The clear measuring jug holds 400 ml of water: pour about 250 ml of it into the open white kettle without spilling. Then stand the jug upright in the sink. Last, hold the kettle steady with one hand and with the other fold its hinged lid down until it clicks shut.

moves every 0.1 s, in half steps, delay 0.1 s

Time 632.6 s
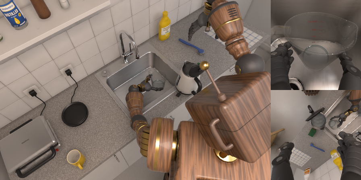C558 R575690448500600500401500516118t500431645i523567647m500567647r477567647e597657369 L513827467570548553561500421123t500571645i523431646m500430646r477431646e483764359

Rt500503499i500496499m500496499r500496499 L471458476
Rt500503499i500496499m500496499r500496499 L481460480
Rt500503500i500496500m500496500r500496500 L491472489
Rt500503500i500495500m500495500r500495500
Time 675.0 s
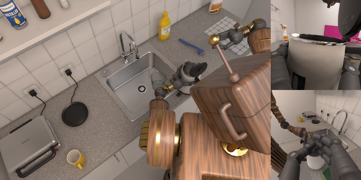C558 R596711449407531478474491596000t500492645i523502646m500506648r477502646e635685378 L568767442585488551551500414119t500568646i523435647m500431647r477424645e505762328

hold
hold
hold
hold
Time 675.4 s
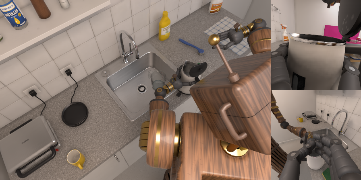C558 R596711449407531478474491596000t500492645i523502646m500506648r477502646e635685378 L568767442585488551551500414119t500568646i523435647m500431647r477424645e505762328

hold
hold
hold
hold
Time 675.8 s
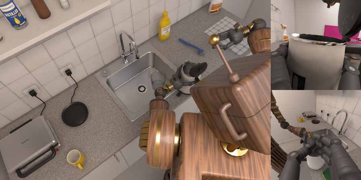C558 R596711449407531478474491596000t500492645i523502646m500506648r477502646e635685378 L568767442585488551551500414119t500568646i523435647m500431647r477424645e505762328

hold
hold
hold
hold
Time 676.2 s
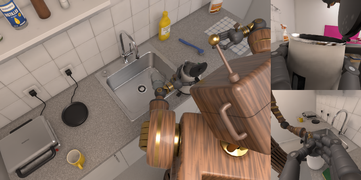C558 R596711449407531478474491596000t500492645i523502646m500506648r477502646e635685378 L568767442585488551551500414119t500568646i523435647m500431647r477424645e505762328

hold
hold
hold
hold
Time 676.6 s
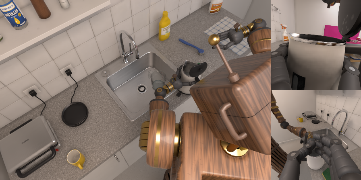C558 R596711449407531478474491596000t500492645i523502646m500506648r477502646e635685378 L568767442585488551551500414119t500568646i523435647m500431647r477424645e505762328

hold
hold
hold
hold
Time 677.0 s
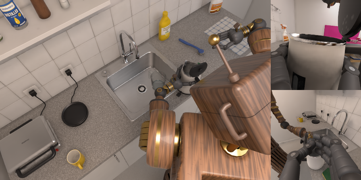C558 R596711449407531478474491596000t500492645i523502646m500506648r477502646e635685378 L568767442585488551551500414119t500568646i523435647m500431647r477424645e505762328

hold
hold
hold
hold
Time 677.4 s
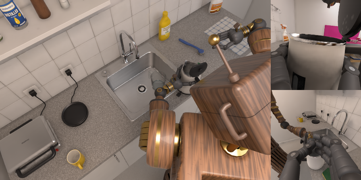C558 R596711449407531478474491596000t500492645i523502646m500506648r477502646e635685378 L568767442585488551551500414119t500568646i523435647m500431647r477424645e505762328

hold
hold
hold
hold
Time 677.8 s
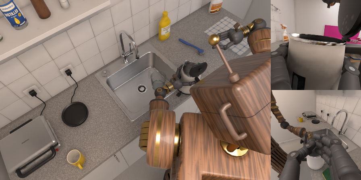C558 R596711449407531478474491596000t500492645i523502646m500506648r477502646e635685378 L568767442585488551551500414119t500568646i523435647m500431647r477424645e505762328

R496484507504502498500e498514496
R496468516511506497500e499520499
R499466518513508495500e501530496 Le496498502
R502470515513510495500
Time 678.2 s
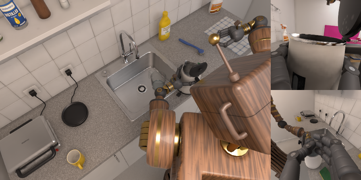C558 R595707452407533482477487596000t500492645i523502646m500506648r477502646e635687378 L568766442585488551551500414119t500568646i523435647m500431647r477424645e505762328

R506482508510514495500
R511486499507518498500
R515502481501518501500
R517510464497518503500
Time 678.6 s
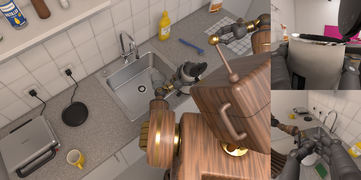C558 R598703453407537495487481597000t500492645i523502646m500506648r477502646e636699375 L568767442585488551551500414119t500568646i523435647m500431647r477424645e505762328

R516518447493516505500
R515520433492514506500
R507522418490510508500
R498522407489506506500
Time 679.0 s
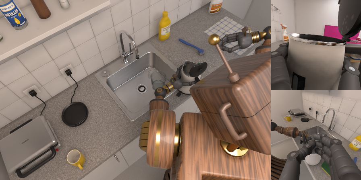C558 R601708441406534505500486599000t500492645i523502646m500506648r477502646e640722364 L568767442585488551551500414119t500568646i523435647m500431647r477424645e505762328

R493522404487504505500
R493522407486502503500
R492520420487500502500
R490516437490498502500
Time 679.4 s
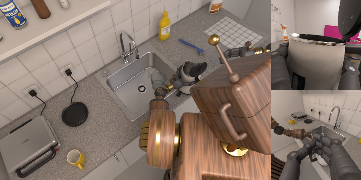C558 R600713421405532505504496600000t500492645i523502646m500506648r477502646e643739348 L568767442585488551551500414119t500568646i523435647m500431647r477424645e505762328

R491510459493498502500
R494504483
hold
hold
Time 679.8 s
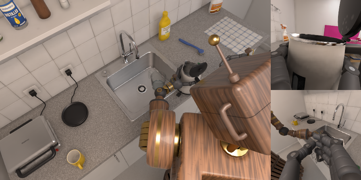C558 R599715413405531504504500600000t500492645i523502646m500506648r477502646e643745341 L568767442585488551551500414119t500568646i523435647m500431647r477424645e505762328

hold
hold
hold
R496500502
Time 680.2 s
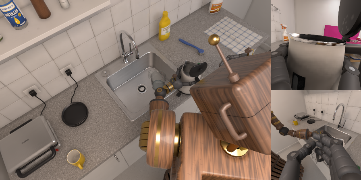C558 R599715414405531503504500600000t500492645i523502646m500506648r477502646e643745341 L568767442585488551551500414119t500568646i523435647m500431647r477424645e505762328

hold
hold
hold
hold
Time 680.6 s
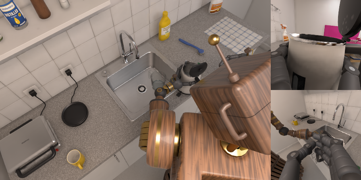C558 R599715414405531503504500600000t500492645i523502646m500506648r477502646e643745341 L568767442585488551551500414119t500568646i523435647m500431647r477424645e505762328

hold
hold
hold
hold
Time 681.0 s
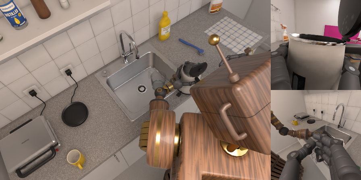C558 R599715414405531503504500600000t500492645i523502646m500506648r477502646e643745341 L568767442585488551551500414119t500568646i523435647m500431647r477424645e505762328

hold
hold
hold
hold
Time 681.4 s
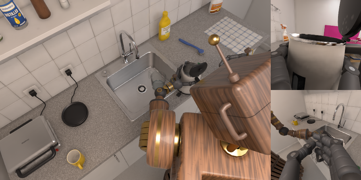C558 R599715414405531503504500600000t500492645i523502646m500506648r477502646e643745341 L568767442585488551551500414119t500568646i523435647m500431647r477424645e505762328

hold
hold
hold
hold
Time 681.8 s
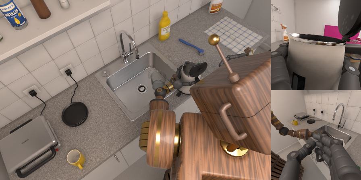C558 R599715414405531503504500600000t500492645i523502646m500506648r477502646e643745341 L568767442585488551551500414119t500568646i523435647m500431647r477424645e505762328

hold
hold
hold
hold
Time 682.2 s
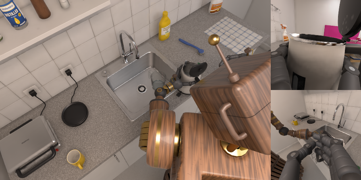C558 R599715414405531503504500600000t500492645i523502646m500506648r477502646e643745341 L568767442585488551551500414119t500568646i523435647m500431647r477424645e505762328

hold
hold
hold
hold
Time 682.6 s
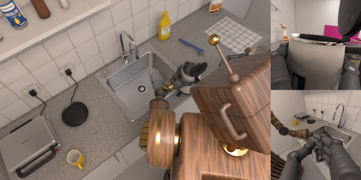C558 R599715414405531503504500600000t500492645i523502646m500506648r477502646e643745341 L568767442585488551551500414119t500568646i523435647m500431647r477424645e505762328

hold
hold
hold
hold
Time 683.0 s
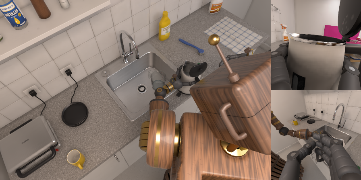C558 R599715414405531503504500600000t500492645i523502646m500506648r477502646e643745341 L568767442585488551551500414119t500568646i523435647m500431647r477424645e505762328

hold
hold
hold
hold
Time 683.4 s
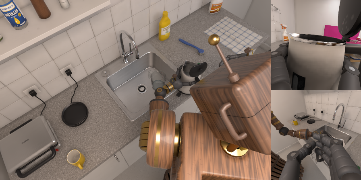C558 R599715414405531503504500600000t500492645i523502646m500506648r477502646e643745341 L568767442585488551551500414119t500568646i523435647m500431647r477424645e505762328

hold
hold
hold
hold
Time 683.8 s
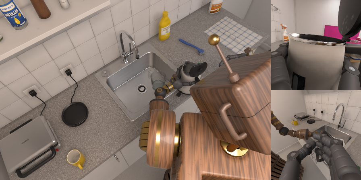C558 R599715414405531503504500600000t500492645i523502646m500506648r477502646e643745341 L568767442585488551551500414119t500568646i523435647m500431647r477424645e505762328

hold
hold
hold
hold
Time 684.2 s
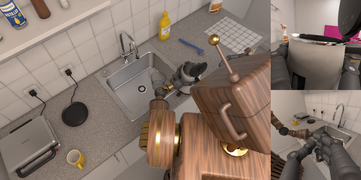C558 R599715414405531503504500600000t500492645i523502646m500506648r477502646e643745341 L568767442585488551551500414119t500568646i523435647m500431647r477424645e505762328

hold
hold
hold
hold
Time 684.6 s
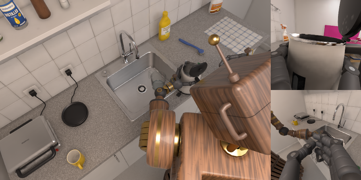C558 R599715414405531503504500600000t500492645i523502646m500506648r477502646e643745341 L568767442585488551551500414119t500568646i523435647m500431647r477424645e505762328

hold
hold
hold
hold
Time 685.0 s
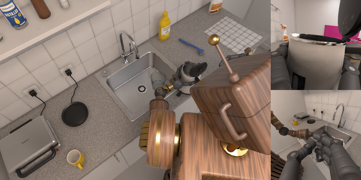C558 R599715414405531503504500600000t500492645i523502646m500506648r477502646e643745341 L568767442585488551551500414119t500568646i523435647m500431647r477424645e505762328

hold
hold
hold
hold
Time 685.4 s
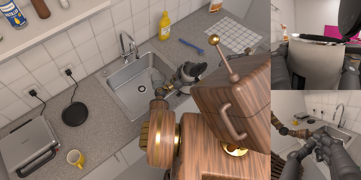C558 R599715414405531503504500600000t500492645i523502646m500506648r477502646e643745341 L568767442585488551551500414119t500568646i523435647m500431647r477424645e505762328

hold
hold
hold
hold
